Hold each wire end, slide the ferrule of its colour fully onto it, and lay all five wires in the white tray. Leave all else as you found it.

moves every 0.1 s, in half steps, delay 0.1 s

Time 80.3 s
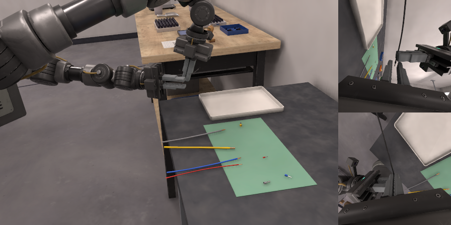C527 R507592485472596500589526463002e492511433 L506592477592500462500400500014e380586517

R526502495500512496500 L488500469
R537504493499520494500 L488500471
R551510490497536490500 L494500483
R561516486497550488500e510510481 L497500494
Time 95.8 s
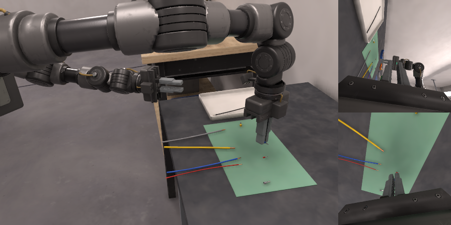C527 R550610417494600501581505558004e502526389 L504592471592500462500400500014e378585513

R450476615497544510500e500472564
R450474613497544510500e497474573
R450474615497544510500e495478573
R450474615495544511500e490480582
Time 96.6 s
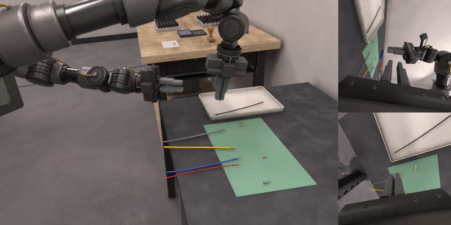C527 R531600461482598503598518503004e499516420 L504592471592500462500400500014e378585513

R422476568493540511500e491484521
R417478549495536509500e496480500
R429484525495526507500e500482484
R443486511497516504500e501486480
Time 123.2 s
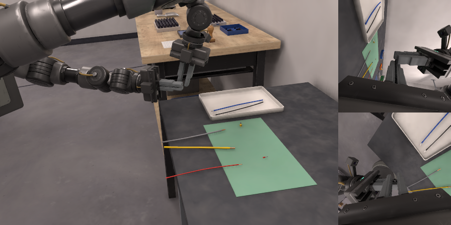C527 R504593478474596504589526463015e498511419 L504592471592500462500400500002e378585513

R560502497509454493500
R573508485515432488500
R569516473518414486500
R554524463518402484500
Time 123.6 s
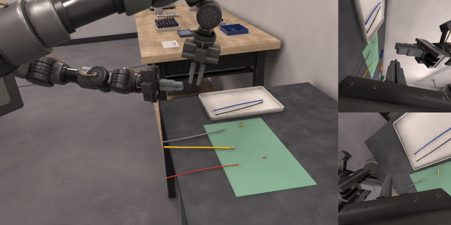C527 R515594477477597504597523493015e497510424 L504592472592500462500400500002e378585513

R533532460516396484500e510510470
R519536459514392484500e515520458
R509540461512390484500e514520452
R505540459510392485500e512518454
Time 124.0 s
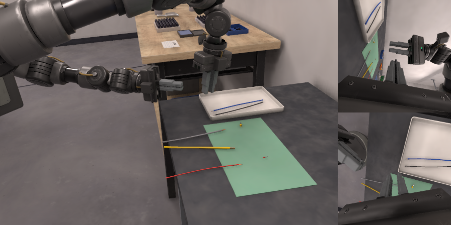C527 R524600470486599502578510562015e499511420 L503592471592500462500400500002e378585513

R505540459508394487500e512524452
R505540459506394487500e512532454
R505540459502406488500e510532454
R506542455501424490500e508530455
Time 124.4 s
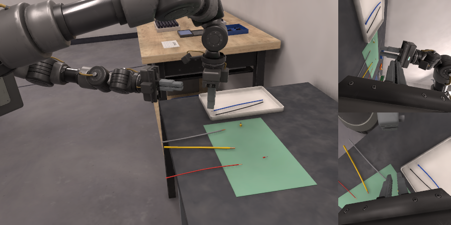C527 R525608461495600501514500599015e501516410 L503592471592500462500400500002e378585513

R504540455499450494500e506528455
R505536457500474496500
R503528463500490498500
R501518476
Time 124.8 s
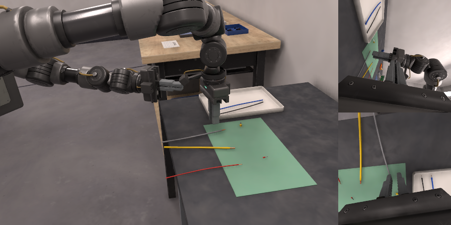C527 R526616452500600500474500597015e502522402 L504592471592500462500400500002e378585513

R498510486
R499504494
hold
hold
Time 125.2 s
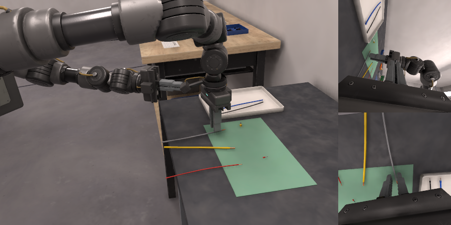C527 R526619449500600500473500596015e503524399 L504592471592500462500400500002e378585513

R498506502
R496512502
R496516502
R498514500
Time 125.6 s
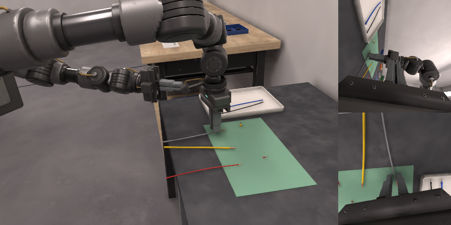C527 R526621449500600500473500596015e503524399 L504592471592500462500400500002e378585513

R500508500
R500506500
hold
hold
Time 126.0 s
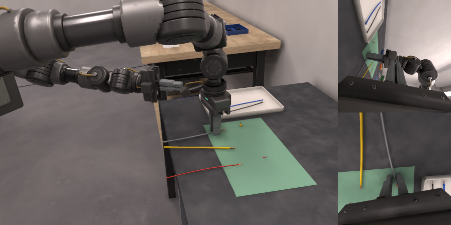C527 R526623449500600500473500596015e503525400 L504592471592500462500400500002e378585513

R498500500500500500486
hold
hold
hold
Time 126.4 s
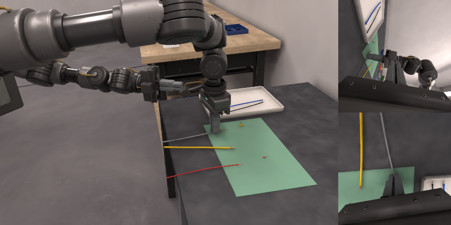C527 R526623449500600500473500596003e503525400 L504592471592500462500400500002e378585513

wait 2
R500490500
R500478500500502502500
R500458502500508502500
R501442506500516502500
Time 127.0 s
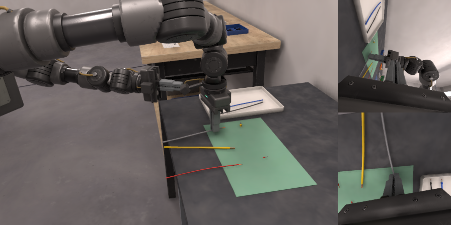C527 R526621449500600500474500596003e503525399 L504592471592500462500400500002e378585513

R502434518500530502500 L498498500
R504438530501546506500
R506450546501566508500
R509464559499580510500e496486561
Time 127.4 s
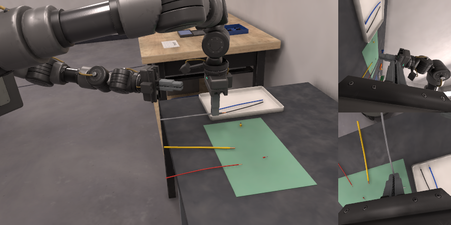C527 R527607453497600501500499600003e502520400 L503592471592500462500400500002e378585513

R508474567498590512500e493486573
R511474569498592512500e490488580
R509474569496594513500e486492582
R508476567494594513500e481494589
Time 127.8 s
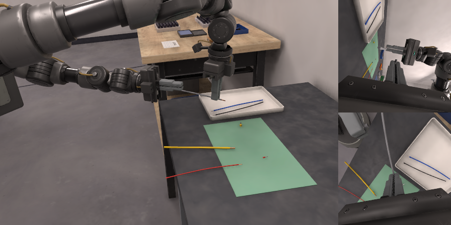C527 R529601467490599504560503580003e501517414 L503592472592500462500400500002e378585513

R500476566492594515500e478494583
R486476564490594515500e478496569
R463478555488594516500e485488538
R441480546488590516500e495484507
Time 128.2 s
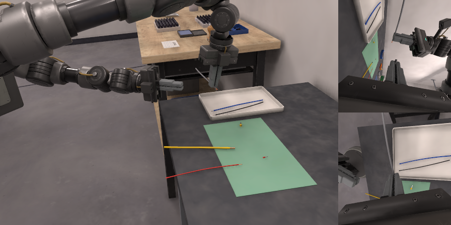C527 R527597480483598507596515525003e497516431 L504592472592500462500400500002e378585513

R427480531488580516500e503482477
R422484520490568513500e508484465
R432490506493548511500e509490463
R449494498495530507500
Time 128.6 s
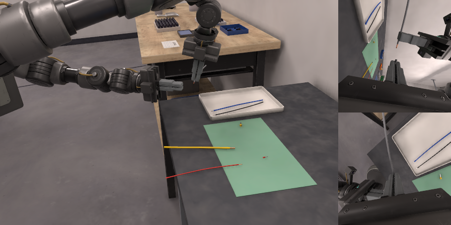C527 R513593486478597509593524472003e496513429 L503592471592500462500400500002e378585513

R469496494499514504500
R483498494
hold
hold
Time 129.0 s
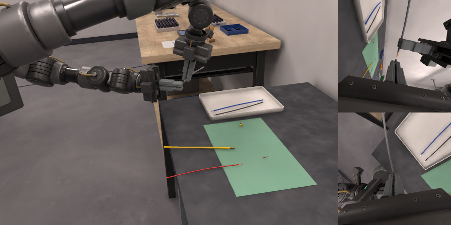C527 R507593485476597510589526463003e498512423 L503592471592500462500400500002e378585514

hold
L502500502500500500508
L505500505
L505498507
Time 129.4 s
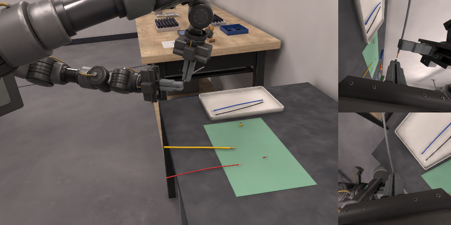C527 R507593485476597510589526463003e498512423 L504592472592500462500400500003e378585513

L503500508
L503500508
L503500508
L503498506
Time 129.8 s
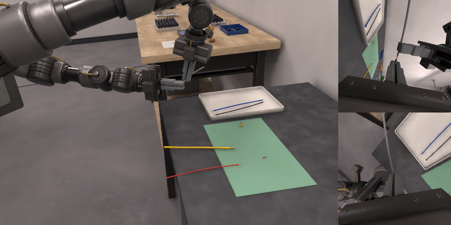C527 R507593485476597510589526463003e498512423 L505592473592500462500400500003e379584513

L500500504
L500500504
hold
hold
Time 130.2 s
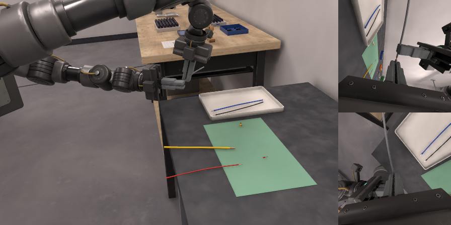C527 R507593485476597510589526463003e498512423 L505592474592500462500400500003e379583514

hold
L500500504
L503500508
L506500513
L506500517
L506498517
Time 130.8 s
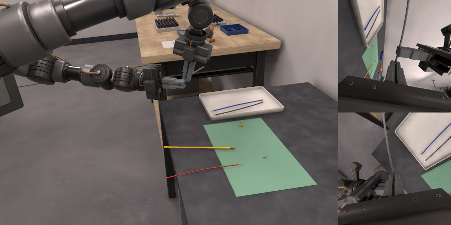C527 R507593485477597510589526463003e498512423 L506592476592500461500400500003e379583514

L506500515
hold
L503500508
hold
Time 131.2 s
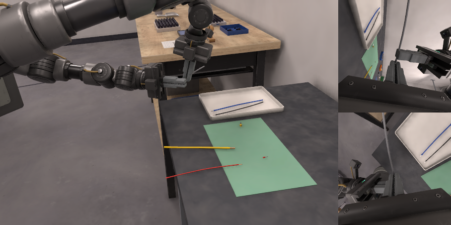C527 R508593486477597511590526463003e498512423 L506592477592500461500400500003e380582514

R496500497496502502500
hold
hold
hold
L500500504500498500490
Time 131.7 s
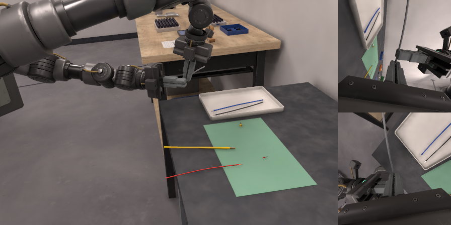C527 R508593486477597511589526463003e498512423 L506592478592500461500400500003e380582514

L500500502500498500511
L500500502
hold
hold
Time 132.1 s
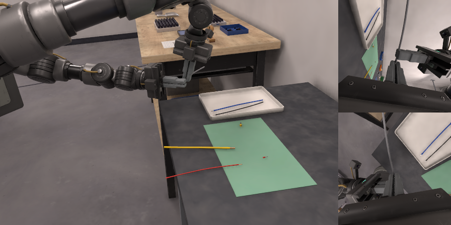C527 R507593486476597510589526462003e498512423 L506592477592500461500400500002e380582514

hold
hold
R502498500 L500498496
R508498499 L494498487
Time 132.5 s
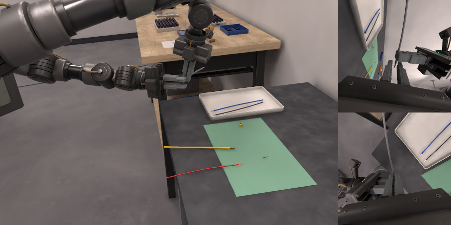C527 R507593485476597510589526462003e498512423 L506592478592500462500400500014e380582514

R516500498500502498500 L489500475
R528506499498512496500 L484500470
R540514501497526494500 L484500472
R549524506495546491500 L490500483
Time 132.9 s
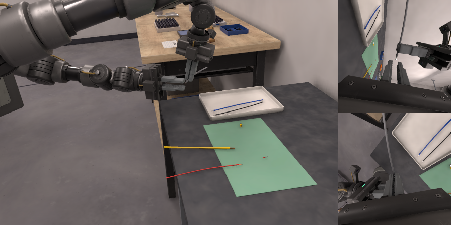C527 R509593485477597510589525461003e498513424 L505592474592500462500400500014e379584514

R554534509492562487500
R556542513494576485500
R554548515496580484500 L500500500
R550552514500570488500
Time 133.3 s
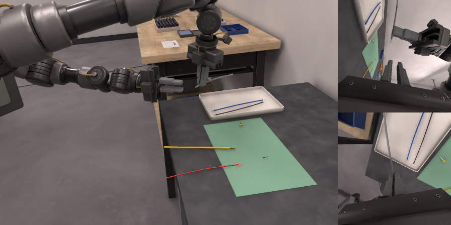C527 R520598487487598512571517431003e498518426 L503592471592500462500400500014e378585513

R546554514503556490500
R540552513503534494500e497532521
R532548512501516496500
R523534509
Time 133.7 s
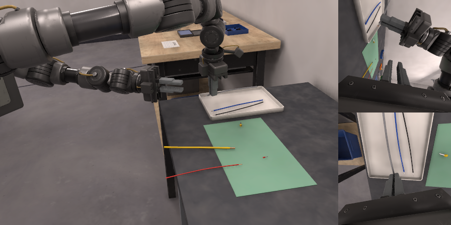C527 R531611490501599514532513406003e498526429 L504592471592500462500400500014e378585513

R513524504500502498500
R506510503
hold
hold
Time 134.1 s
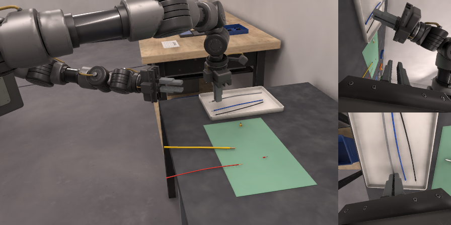C527 R534616491503599514530513405003e497530433 L504592471592500462500400500014e378585513

hold
R500510500
R500520500
R500524500
R500520500
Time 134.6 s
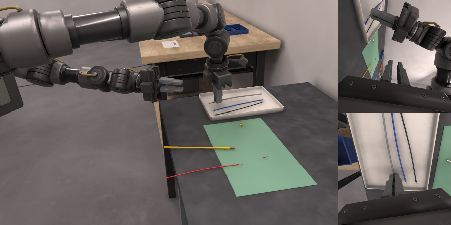C527 R534618491503599514530513405003e497531434 L503592471592500462500400500014e378585513

R498512500
R498506500500500500510
R498502500500500500506
hold
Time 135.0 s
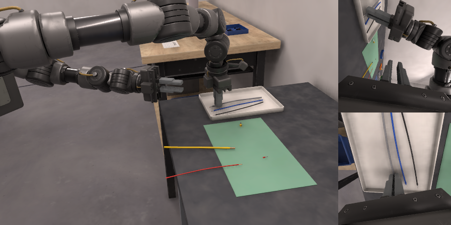C527 R534621491503599514530513405003e497533434 L504592471592500462500400500014e378585513

hold
hold
hold
hold
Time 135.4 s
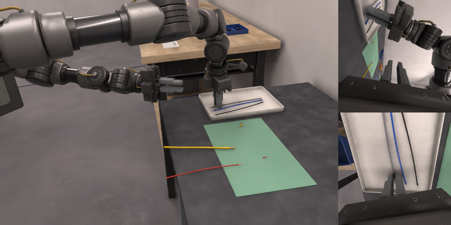C527 R534621491503599514530513405008e497533434 L504592471592500462500400500014e378585513

hold
hold
hold
hold
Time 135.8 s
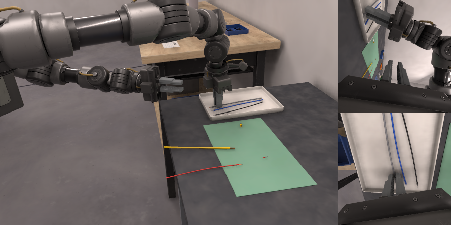C527 R534621491503599514530513405008e497533434 L504592471592500462500400500014e378585513

hold
hold
hold
hold
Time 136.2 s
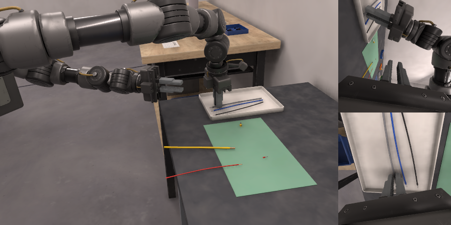C527 R534621491503599514530513405008e497533434 L504592471592500462500400500014e378585513

R500490500500496500500
R500480500500492500500
R501468496500478496500
R501464492497462494506
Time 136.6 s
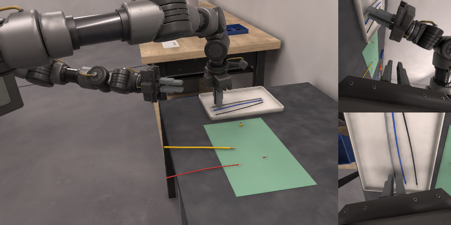C527 R534619491502599514532513406008e497532434 L504592471592500462500400500014e378585513

R504468485497438492500
R506476483495416491500e500466496
R509486477494400487500e501468490
R507494475494392487500e502482488
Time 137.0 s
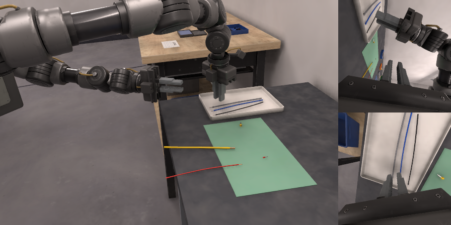C527 R535613488502599513568508427014e498526432 L503592471592500462500400500014e378585513

R508500471492388487500e504500487
R509498473493388489500e503500492
R509500473493386489500e503502492
R509500473495386491500e504502487
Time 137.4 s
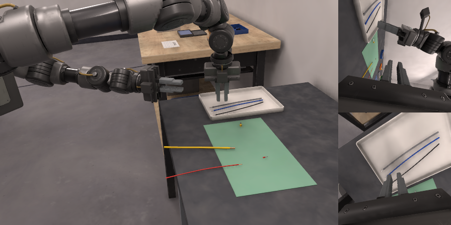C527 R537613483502599510600498496014e498524430 L504592471592500462500400500014e378585513

R509498473495386491500e504504487
R509498473495386491500e503498490
R509500475495386491500e503498490
R509500473495386493500e503498490
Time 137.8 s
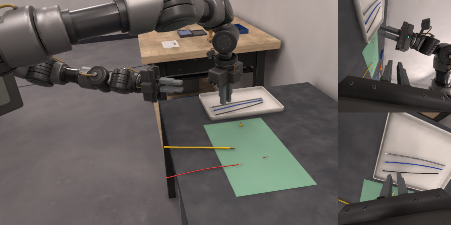C527 R539612477501600508571493570014e499524427 L504592471592500462500400500014e378585513

R509498473495386493500e503500490
R509498473495384495500e501496494
R509500473495384495500e501498494
R507500473495386495500e503500490
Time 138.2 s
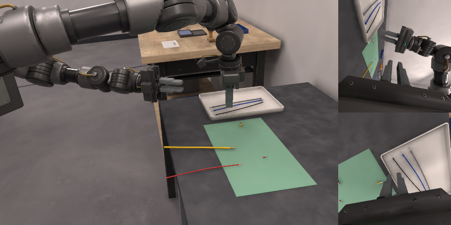C527 R541612472501600505498495600014e499524425 L504592471592500462500400500014e378585513

R509498473496386497500e503498490
R509498473496386497500e501500494
R509500473496388499500e503500490
R508504471496394499500e503502490
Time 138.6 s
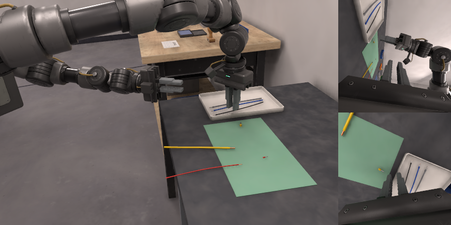C527 R542612467500600503433498574014e500523423 L504592471592500462500400500014e378585513

R512510466496410499500e504506485
R513518462498434500500e506512481
R513524460498460500500e507518477
R511528462500480500500e507520475
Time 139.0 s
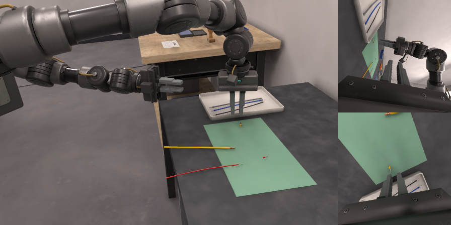C527 R545614460500600500400500510014e501525420 L503592471592500462500400500014e378585513

R508522471500492500500e504514481
R506514481e504512487
R503506492
hold
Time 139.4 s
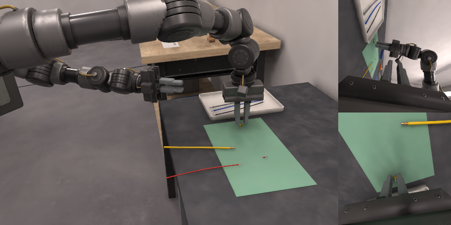C527 R547619453500600500400500500014e502528416 L504592471592500461500400500014e378585513

hold
hold
R498500502500510500500
R497502504500522500500
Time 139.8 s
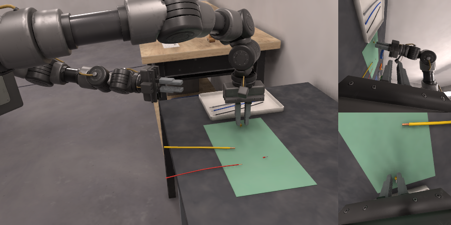C527 R547619453500600500400500501014e502529416 L504592471592500462500400500014e378584513

R495508505500526500500
R497512504500524500500
R498512502500516500500
R498512502
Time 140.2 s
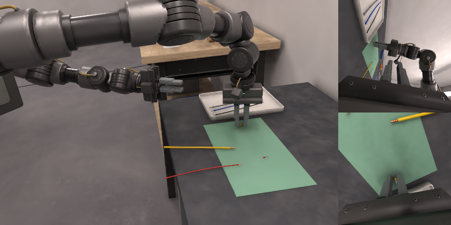C527 R546621454500600500402500518014e502530417 L504592471592500462500400500014e378584513

R498510500
R500506500
hold
hold
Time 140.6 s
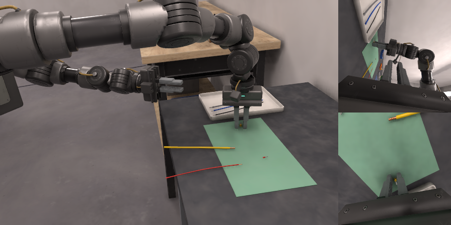C527 R546623454500600500402500519014e502531417 L504592471592500462500400500014e378584513

hold
R500500500500500500486
hold
hold
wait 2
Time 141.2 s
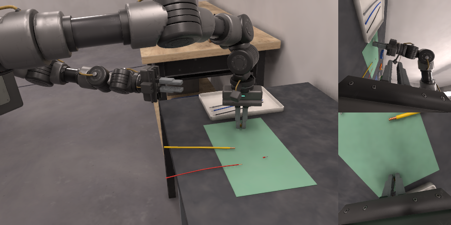C527 R546623454500600500402500519006e502532417 L504592471592500462500400500014e378584513

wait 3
R498492500500504500500
R498480500500510500500
R495466505500526502500
R489458511500544504500
R482456518499566506500
